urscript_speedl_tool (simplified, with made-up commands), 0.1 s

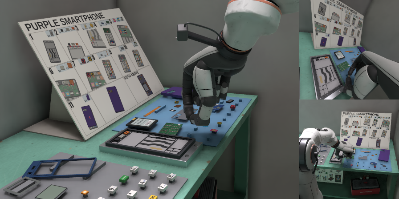R 80 287 732, -18 98 -1, -19 -3 98, 0, tips 24 50 155, 26 80 157, 9 63 96, -14 59 85, -30 57 77. Base. Camera 1098, -2 30 95, 100 5 0

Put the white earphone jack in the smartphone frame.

speedl(in_tool([0.050, -0.052, 0.007, 0.15, 0.05, -0.65]), a=5)
rq_move(255)
set_thumb([0.000, 0.000, 0.000])
set_index([0.000, 0.000, 0.000])
set_middle([0.000, 0.000, 0.000])
set_ring([0.000, 0.000, 0.000])
set_little([0.000, 0.000, 0.000])
set_base([0.000, 0.000, 0.00])
